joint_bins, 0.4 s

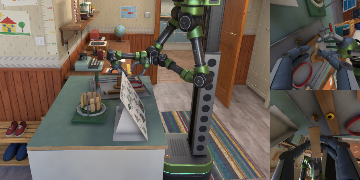R joints -15 30 67 70 -99 136, 513 73 136, -62 35 -71, -19 -94 -30, 20, tips 0 -18 144, 12 19 146, -12 19 147. L joints -44 -27 133 -61 -40 -140, 447 77 178, 72 7 -69, 67 -34 66, 30, tips 0 24 145, 12 -23 147, -12 -23 146. Torso joints 640. Base. Camera 416 1827 790, 1 -92 -39, -100 -2 2

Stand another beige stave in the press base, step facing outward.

128 129 127 128 128 128 10 128 127 129 128 128 127 128 127 127 129 128 128 129 129 128 61 128 128 128 128 128 128 128 128 128 128 128 128 128
